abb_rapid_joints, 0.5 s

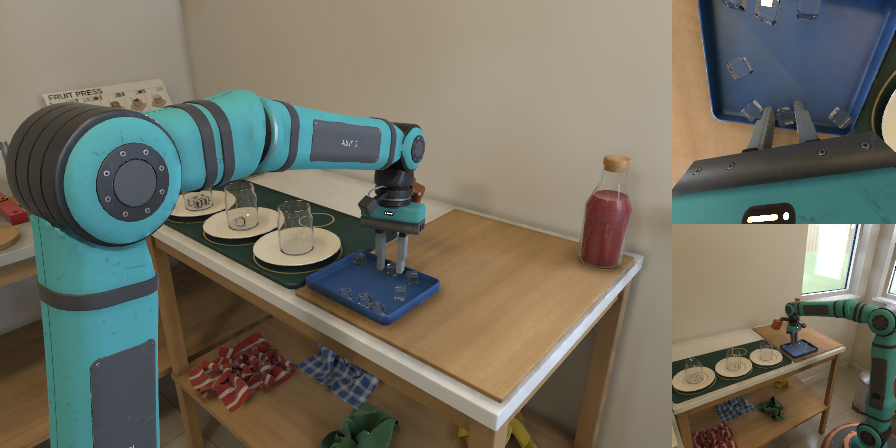R joints -1 5 100 -1 82 -12, 673 2 42, -12 -3 -99, -23 97 0, 28. Camera -60 -451 500, 72 57 -40, 61 -79 -4
MoveAbsJ [-0.7,4.9,100.4,-1.5,81.5,-12.1], vmax, fine, tool0;
g_MoveTo 27.8;

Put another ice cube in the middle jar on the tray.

MoveAbsJ [-1.4,4.6,97.9,-1.5,84.5,-12.5], vmax, fine, tool0;
g_MoveTo 18.1;
